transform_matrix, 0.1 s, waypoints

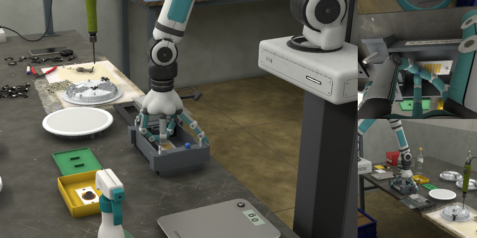R 450 -119 35, 1 0 -100, 88 48 0, 7, tips 0 -10 132, 110 -36 130, 8 10 132, -7 10 132, -111 -36 130. Camera 1080 1187 716, -42 -82 -39, -89 46 0
matrix: -0.481 0.877 0.005 0.450 0.877 0.481 -0.003 -0.119 -0.005 0.004 -1.000 0.035; gripper: 0.007; thumb: 0.000 -0.010 0.132; index: 0.110 -0.036 0.130; middle: 0.008 0.010 0.132; ring: -0.007 0.010 0.132; little: -0.111 -0.036 0.130

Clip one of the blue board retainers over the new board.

matrix: -0.487 0.873 0.001 0.450 0.873 0.487 -0.002 -0.119 -0.002 0.000 -1.000 0.027; thumb: 0.000 0.013 0.108; index: 0.112 -0.036 0.129; middle: -0.006 -0.009 0.110; ring: 0.007 -0.010 0.109; little: -0.112 -0.036 0.129
